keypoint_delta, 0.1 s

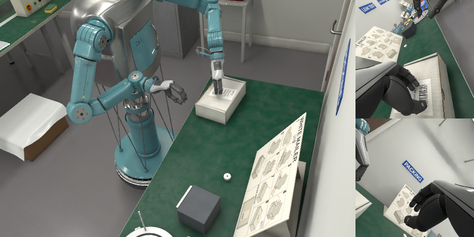R -77 915 1056, 66 64 -40, 55 -77 -33, 21, tips 15 29 124, 21 65 125, 4 65 125. L 81 989 1205, 0 100 3, -8 -3 100, 35, tips 15 -22 124, 21 -72 126, 4 -71 125. Base. Camera 1880, -7 69 72, 99 10 0

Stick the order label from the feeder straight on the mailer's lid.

R500500500503497499498504502i500500500m500500500 L500510502498500503499500494t500500500i500499499m500500500 B500500500
